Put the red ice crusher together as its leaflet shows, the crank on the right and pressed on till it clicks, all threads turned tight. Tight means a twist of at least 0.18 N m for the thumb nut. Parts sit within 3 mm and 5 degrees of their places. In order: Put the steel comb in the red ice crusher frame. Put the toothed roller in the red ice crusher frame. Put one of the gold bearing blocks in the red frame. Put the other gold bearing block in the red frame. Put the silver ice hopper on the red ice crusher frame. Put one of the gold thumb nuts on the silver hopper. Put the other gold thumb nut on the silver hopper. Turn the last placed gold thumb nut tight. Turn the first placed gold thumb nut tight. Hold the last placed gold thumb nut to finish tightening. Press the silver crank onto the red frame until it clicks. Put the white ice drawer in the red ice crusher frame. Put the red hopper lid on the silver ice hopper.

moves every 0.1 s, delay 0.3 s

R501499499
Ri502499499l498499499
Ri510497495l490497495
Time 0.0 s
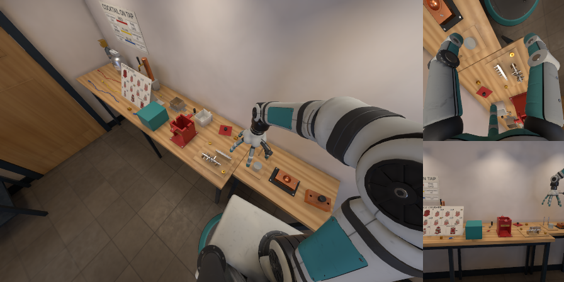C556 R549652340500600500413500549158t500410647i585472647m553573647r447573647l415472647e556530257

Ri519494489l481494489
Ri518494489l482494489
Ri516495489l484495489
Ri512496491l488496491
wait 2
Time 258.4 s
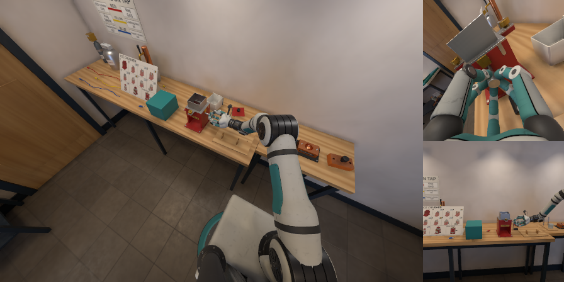C556 R502678420420517558517598494018t500483645i516495645m510514645r491514645l484495645e554589318

R498498500500500501500
R496498500
R496499500
R496498501
R496498501
R495498502
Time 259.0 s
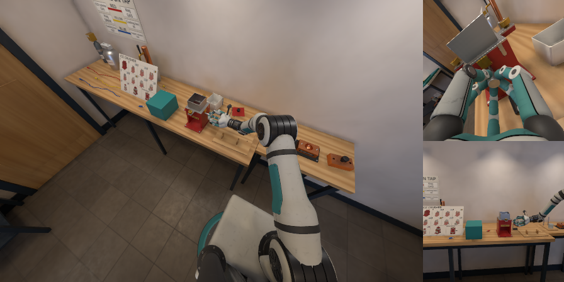C556 R500678421420517558516598494018t500483645i516495645m510514645r491514645l484495645e554589318

R495498502
R496498501i486507491m488487489r511486489l514504491
R497498501
R496498501
R496498501
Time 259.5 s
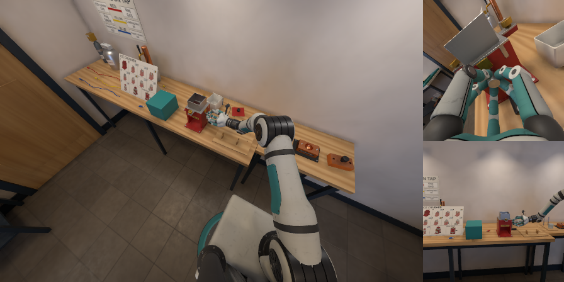C556 R498678422420517558516598494018t500483645i516495645m510514645r491514645l484495645e552590318

R496498501
R496498501
R496498501
hold
hold
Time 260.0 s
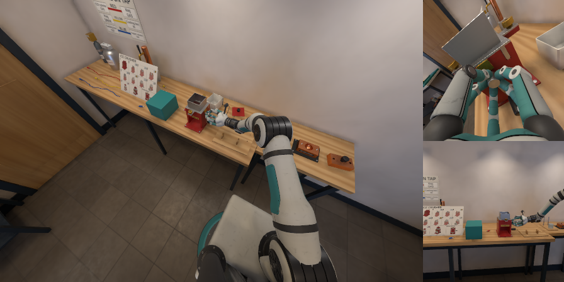C556 R496678423420517558516598494018t500484645i516495645m510514645r490514644l484495644e551591318

R498498499500501501500
R500498499499501501500
R502498498498500502500
R504498497497500503500
R505498496497500503500
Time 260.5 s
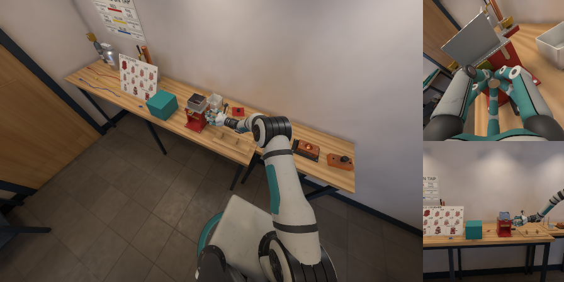C556 R496678423421517558516598493018t500484645i516495645m510514645r490514644l484495644e551591318

R504498496497500502500
R504498496i486506492m489485489l514505492
hold
hold
R501498498
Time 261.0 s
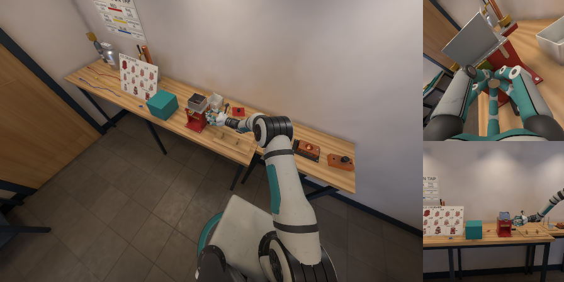C556 R497678422420517557512598488018t500484645i516495645m510514645r490514644l484495645e552591318

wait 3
R500498499
hold
hold
Rr512487490
Rt500507496i490504494m492489492r509491493l510503494
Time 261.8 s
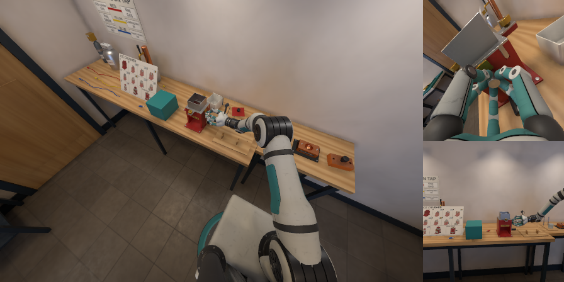C556 R496678423420517557512598488018t500484645i516495645m510514645r490514644l484495645e552591318

Rt500502499i497501498m497497498r503497498l503501498
Rt500499500i501500500m500501500r499500500l499500500
Rr499500500
R500499498t500499500m500500499r499500500
Rt500499500i501500500r500500499l499499500
Rt500497500i503499500m502502500r498502500l497499500
Rt500492500i509497500m505506500r495507500l492497500
Rt500490501i510496501m507509501r494508501l491497501
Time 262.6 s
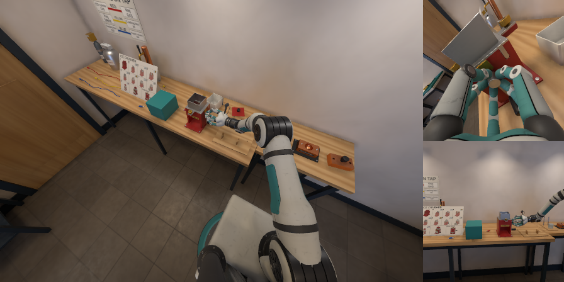C556 R496678423420517557512598488022t500482645i518495645m512516645r489516645l482495645e552591318

Rm504506501r496506501l493497501
Rt500496501r498503501l495498501
Rt500498501
R502498498m500500501r499501501l499499501
R506498496
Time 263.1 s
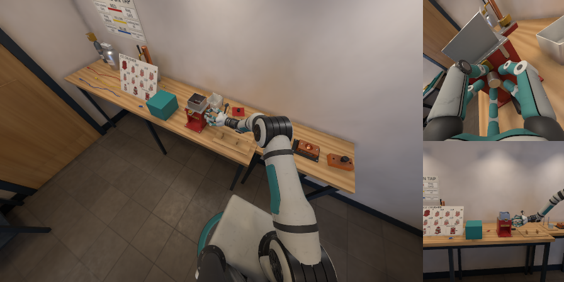C556 R496678423420517557512598488042t500471646i528491646m517524646r483523646l473492646e552591318

R511498494
R514498492
R515495491
R514487491
R513478492
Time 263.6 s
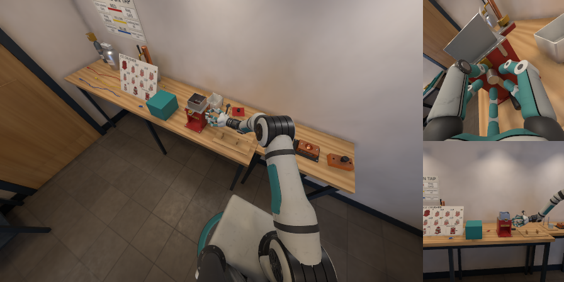C556 R500678421420517557512598488043t500470647i528491646m517524647r483524647l472491647e554590318

R511468493
R509463494
R506468495
R504479497
R502490498
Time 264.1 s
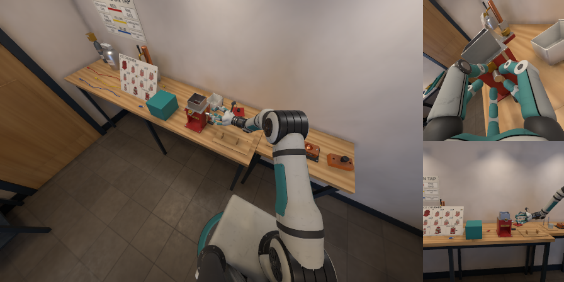C556 R506666417420517557512598488043t500470647i528491646m517524647r482524647l472491647e557578314

hold
hold
R500492499t500498500i502499500m502502500r499502500l498500500
R500484499t500497500i503499500r498503500l497499500
R500472498m502502500
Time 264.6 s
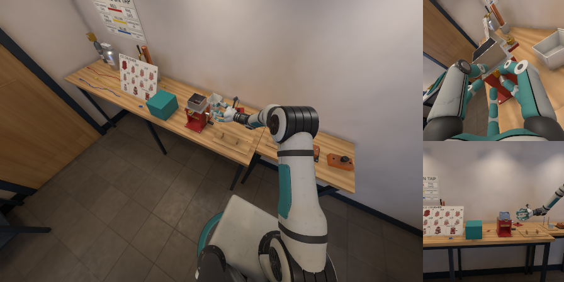C556 R507660417420517557512598488043t500470647i528491646m517524647r482524647l472491647e558574312

R501463498
R501453498
R500449499
R500451499
R500458498
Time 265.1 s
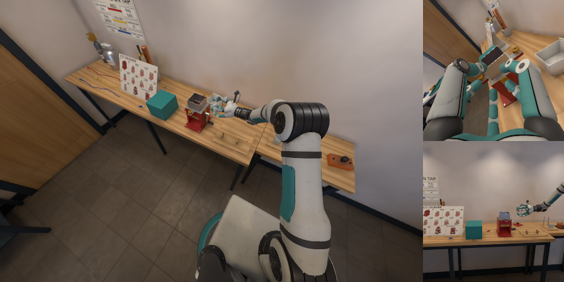C556 R507645417420517557512598488050t500467647i531490646m519526647r481527647l469490647e558565306

R500469498
R500480499
R500489499
hold
hold
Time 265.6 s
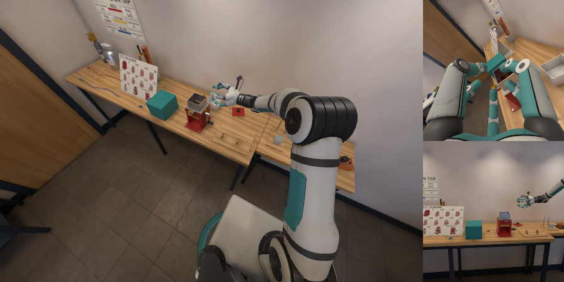C556 R507626417420517557512598488050t500467647i531490646m519526647r481527647l469490647e558555298

hold
hold
hold
R501499498
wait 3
B501502500
B503510500
B507521500
B511532500
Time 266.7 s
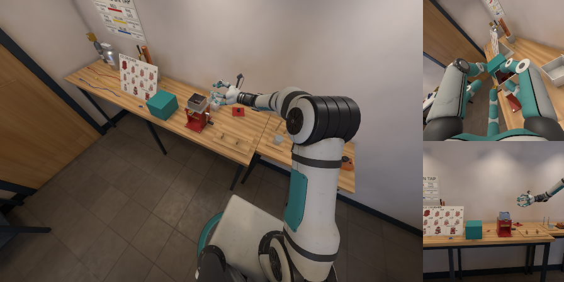C556 R507625417420517557512598488050t500467647i531490646m519526647r481527647l469490647e558555298

B515542501
B517550501
B519556501
B521560501
B522563501
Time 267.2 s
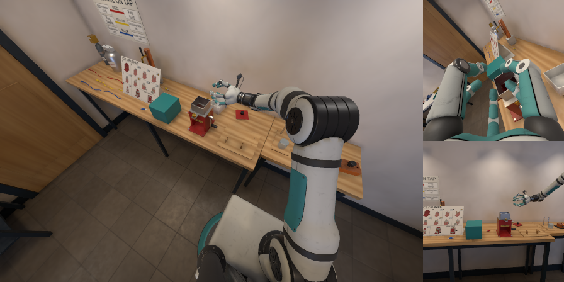C556 R507625417420517557512598488050t500467647i531490646m519526647r481527647l469490647e557555298

B522563501
B521562500
R501498497 B520558500
B518552501
B516545501
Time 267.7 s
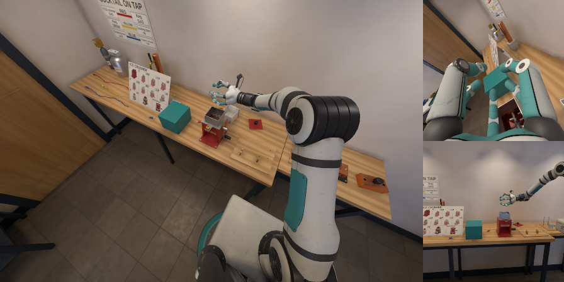C556 R507626417420517557512598488050t500467647i531490646m519526647r481527647l469490647e558555298

B513536501
B509526500
B505515500
hold
hold
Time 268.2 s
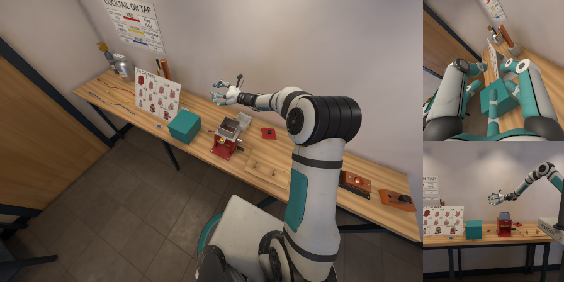C556 R508626416420517557512598488050t500467647i531490646m519526647r481527647l469490647e559554297

hold
hold
hold
hold
hold
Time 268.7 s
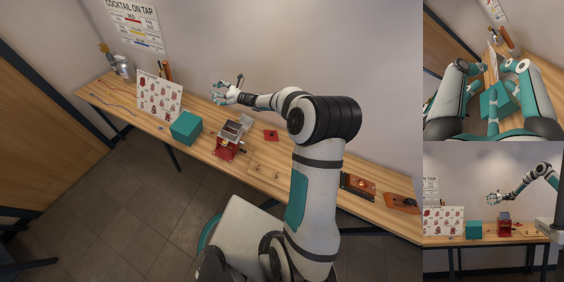C556 R507625417420517557512598488050t500467647i531490646m519526647r481527647l469490647e558555298

hold
R502500499503499497500
R504501500506498494500
R507503500510497489500
R510506500514496484500
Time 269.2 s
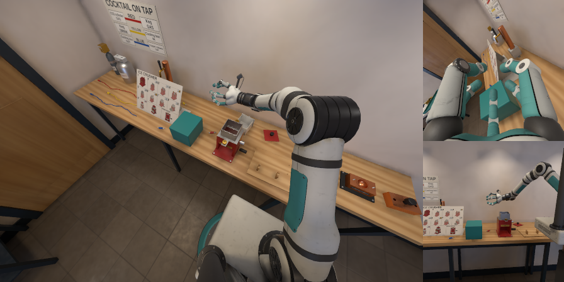C556 R508626417420518557515598491050t500467647i531490646m519526647r481527647l469490647e558555298

R513508501517494480500
R514509502519493478500
R515509502521492476500
R515509501521491476500
R515508501520490476500
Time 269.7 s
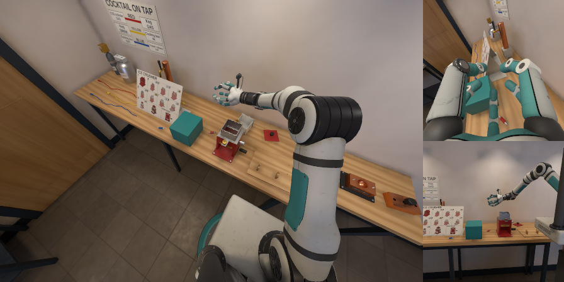C556 R513630418421527556542589517050t500467647i531490646m519526647r481527647l469490647e560556299

R515508502520490476500
R515508502520489477500
R514509502520488477500
R515509502519487477500
R515509502519486477500
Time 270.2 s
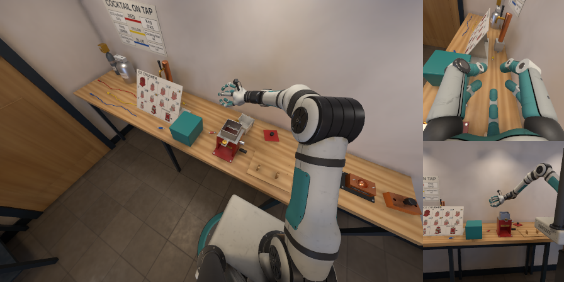C556 R521636420426539554567549556050t500467647i531490646m519526647r481527647l469490647e562557299

R515509502518485477500
R514509502518485477500
R514509502518484477500
R515509501517484478500
R515509501517483478500
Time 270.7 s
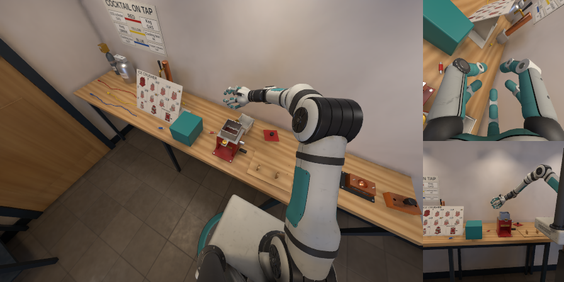C556 R528642422431552551558497581050t500467647i531490646m519526647r481527647l469490647e564559301

R515509502517482478500
R514509502516481479500
R514509502515481479500
R514509502515480479500
R515509502514480479500
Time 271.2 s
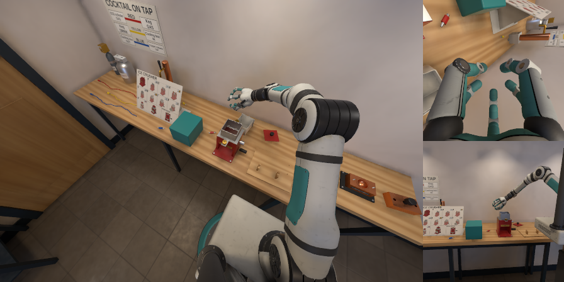C556 R537648423439563547514450585050t500467647i531490646m519526647r481527647l469490647e565561303

R515509502514479479500
R514509502514478480500
R514509502513478480500
R515509502512478480500
R515509502512477481500
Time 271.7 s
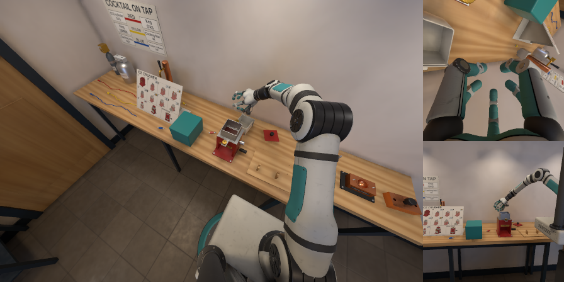C556 R544654425446572543466434567050t500467647i531490646m519526647r481527647l469490647e567565306

R515509502511476481500
R514509502511475481500
R514509502510475481500
R514509502509475482500
R514509502509474482500
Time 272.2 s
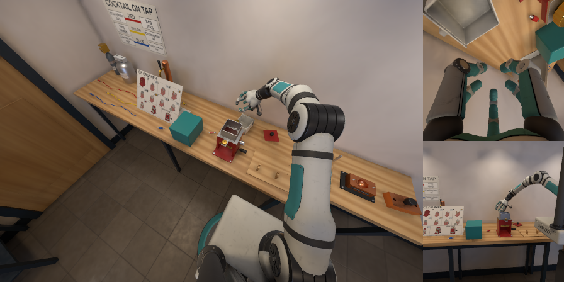C556 R552659427456581538422444528050t500467647i531490646m519526647r481527647l469490647e567570309

R514509502508473483500
R514509502507473483500
R515509502507473484500
R514510501507473484500
R515510502506472484500
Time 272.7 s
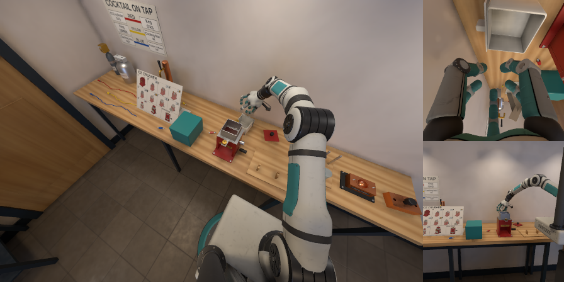C556 R561666429467589532407476472050t500467647i531490646m519526647r481527647l469490647e568577312

R514509502505472485500
R512508502504475487500
R510506501503479488500
R508504500502485491500
R505502499501490495500
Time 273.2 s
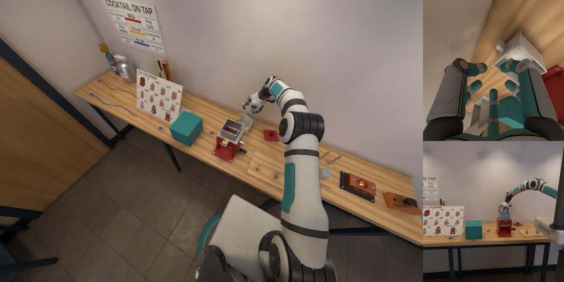C556 R568671430476593527427501432050t500467647i531490646m519526647r481527647l469490647e569585315

R503501499501495498500
hold
hold
hold
R500509498
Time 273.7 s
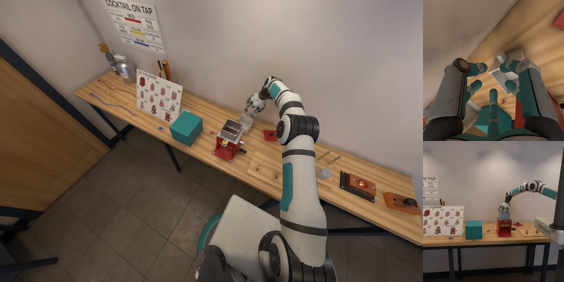C556 R570673431480595525440509421050t500467647i531490646m519526647r481527647l469490647e569588317

R500522498
R499535498
R500540499
R500536498
R501526498
R500515498
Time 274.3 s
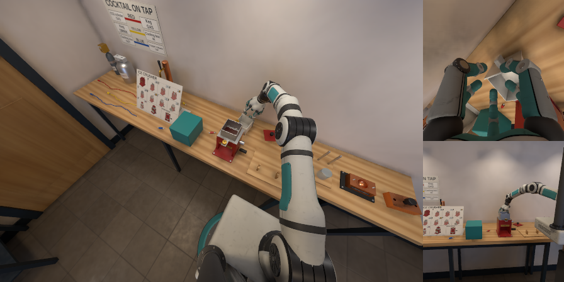C556 R570686431480595525440508421050t500467647i531490646m519526647r481527647l469490647e569595319

R500509498
hold
hold
hold
Rt500502500i499500500m499498500r501498500l502501500
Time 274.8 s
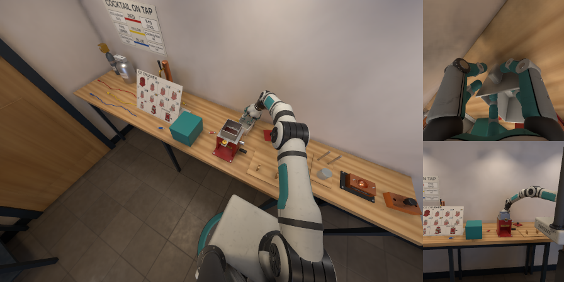C556 R570695431480595525439509421050t500467647i531490646m519526647r481527647l469490647e569600320

Rt500505500i496501500m497495500r503496500l505502500
Rt500508500i493502500m495493500r505493500l508503500
Rt500510500i490503500m494491500r506491500l510503500
Rt500511500i489504500m493491500r507491500l511504500
Rt500500499i500501500m499499499r507490499l512504499
Rt500505497i494502497m496493496r504494496l505501497
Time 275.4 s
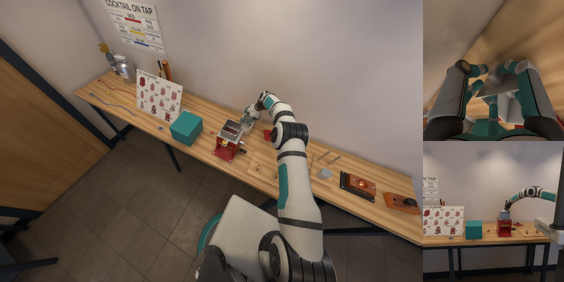C556 R570695431480595525439509421035t500475647i526492647m515521647r485521647l476492647e569599320

R500500499t500511493i487504492m493487491r506490492l508502493
Rt500517492i481506490m490484490r508487490l511503491
Rt500516492i483505491m492485491r507488492l509503493
R500497498t500514493i483504491m495485492l504502497
R500493498t500514493m496484492l499501500
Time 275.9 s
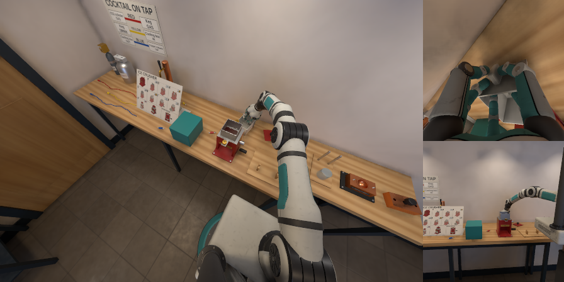C556 R570695431481595525439509421029t500475647i523493646m511519646r488517646l488496642e569600320

R500488498i483503491
R500480497499503501500i483505491m493485491r508490493l501502499
R501473496498508501500
R500468494496518503500
R500467491494526504500
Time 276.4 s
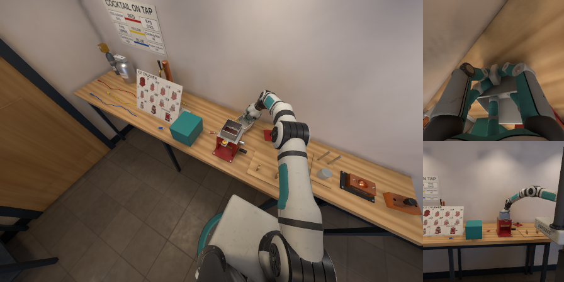C556 R570691430481595525438508422019t500483643i523493646m508517645r490513643l494495638e569596319

R500467490493530505500
R500468490493531505500
R500468489493532505500
R499468488494533505500
R497466485494533504500
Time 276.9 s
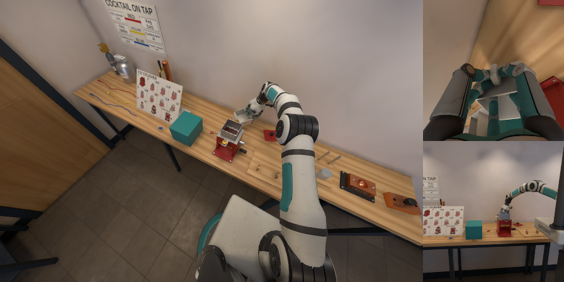C556 R570677427484596524412498452018t500483643i523494645m507516644r491513643l494495638e568583315

R494464481494533502500
R490462474495533501500
R486461467496532500500
R482462459496531499500
R478463454497530498500
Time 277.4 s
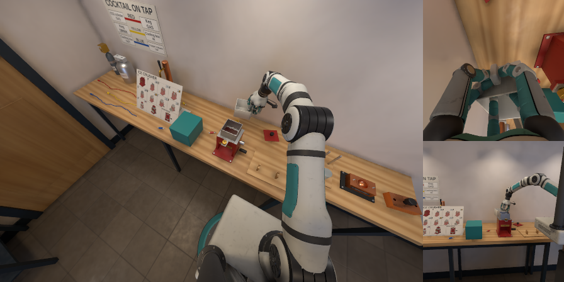C556 R567658418493598520402490517017t500483643i523495645m507516644r491513643l494495638e564567307

R476466450497528497500
R474469448498525497500
R472477446498520497500
R470484444498515497500
R468490443498511496500
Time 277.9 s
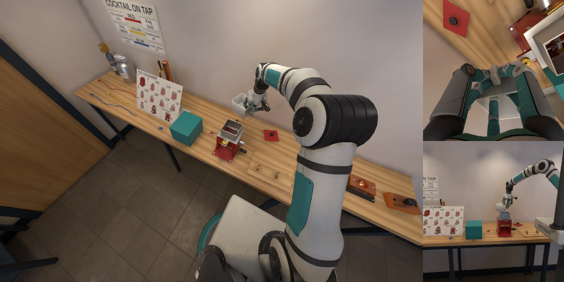C556 R556639394507598516424494565017t500483643i523495645m507516644r491513643l494495638e556545287

R467493443498510496500
R466495443498510497500
R467496443498511497500
R467496442499511496500
R466497443499511496500
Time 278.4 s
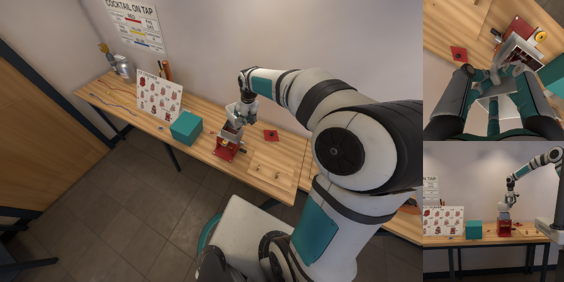C556 R540634365517598512441500581017t500483643i523495645m507516644r491513643l494495638e550533265

R466499444499513496500
R466503447500516497500
R467512452502521497500
R467521457504527497500
R467527460506530497500
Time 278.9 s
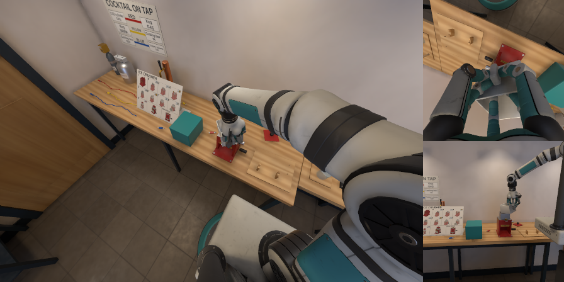C556 R524634338525596507459504591017t500483643i523495645m507516644r491513643l494495638e549529250

R468529463506532497500
R470530468506532498500
R474531478506530499500
R485533499504525504500
R496534521501519509500
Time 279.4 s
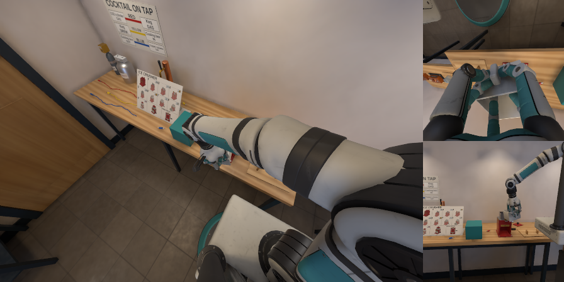C556 R507646316534594501510495599017t500483643i523495645m507516644r491513643l494495638e541531253

R505534533498513512500
R508535534498508512500
R507535522499504508500
R504535509
R501536501501500501500
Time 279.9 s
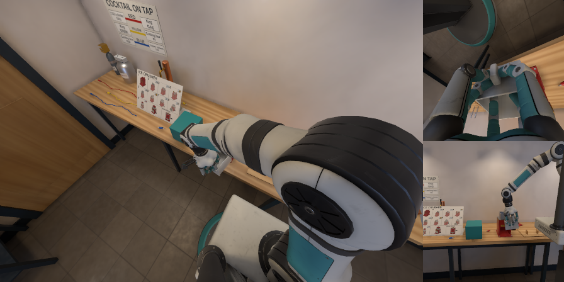C556 R502664322522597492546497589017t500483643i523495645m507516644r491513643l494495638e534537267

R500536499
R501533499
R501529500
R501522499
R500513499
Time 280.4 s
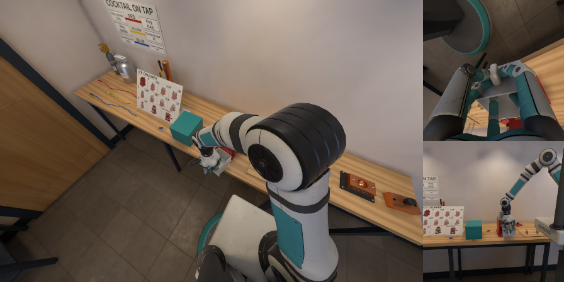C556 R503684326517598491548500588017t500483643i523495645m507516644r491513643l494495638e528545278

R500505499
hold
hold
R501498499
hold
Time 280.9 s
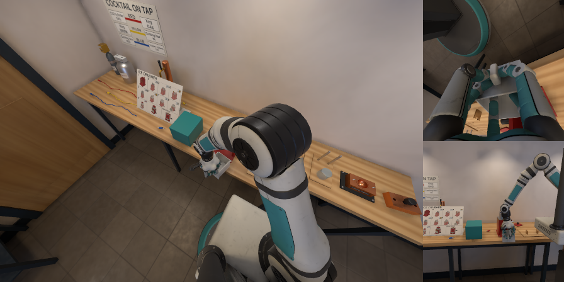C556 R503693326517598491548500588017t500483643i523495645m507516644r491513643l494495638e526549282

hold
hold
R501499500
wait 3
R501499502501497499500
R501499505503495499500
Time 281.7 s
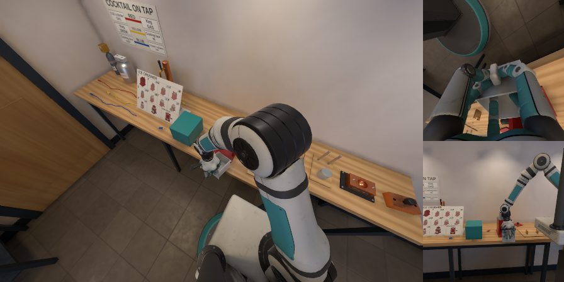C556 R503693326517598491548500588017t500483643i523495645m507516644r491513643l494495638e526549282

R503499510504493498500
R506499514504492497500
R509500520503494498500
R512501527t500509496i485503493m497492496r504496497
R513502532
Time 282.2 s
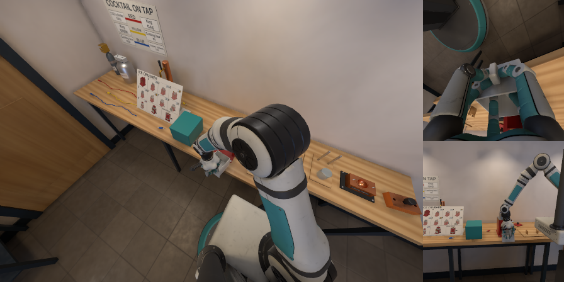C556 R505693331521598497538495592014t500479645i521494645m506511642r493509641l494489639e526549283

R514505535
R514508536m497498498r502501500l500519500
R501501503500500500500 B500500500
R499502502
R502506505
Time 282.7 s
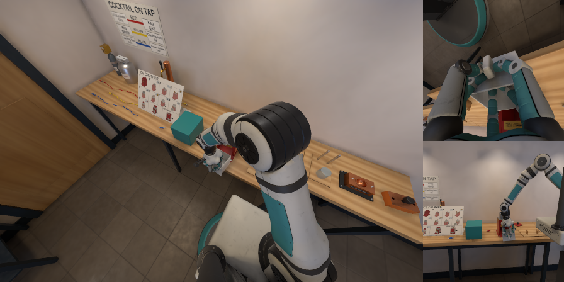C556 R509690338520598495536498593018t500467649i522479645m506507640r494505639l495476638e529550289

hold
hold
R503504510
R503504509
R502503508
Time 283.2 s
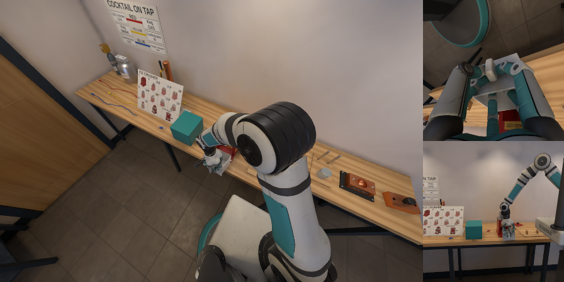C556 R508690334521598494536499593013t500474648i522487645m506507640r493505639l495484638e528549285

R502502507
R502502506
R502502506
R502502505
R502501505501501500500
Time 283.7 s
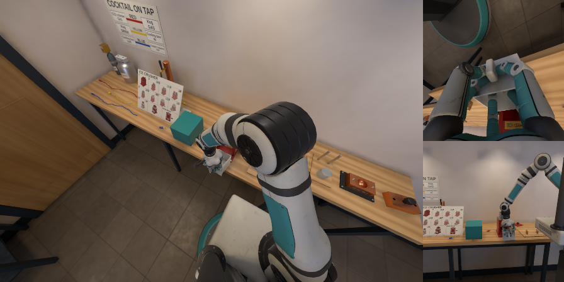C556 R508690333521598494536498593013t500475647i522488645m506508640r493506639l495485638e528548284

R501501504
hold
R502501503
R501501502
R500501500
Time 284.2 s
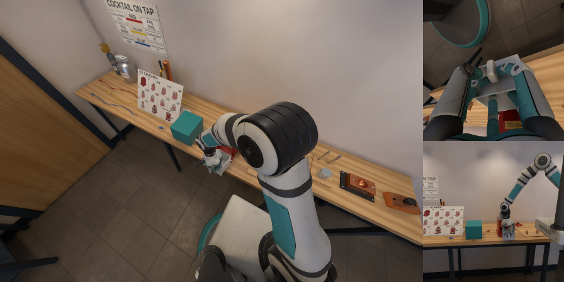C556 R508690333521598494536498593013t500477647i522490645m506509641r493507640l495487638e528548283

R498500497
R498500495502500500500
R498501493504498501500
R498503491506496502500m498492495l499508499
R498504491508494503500r504495496
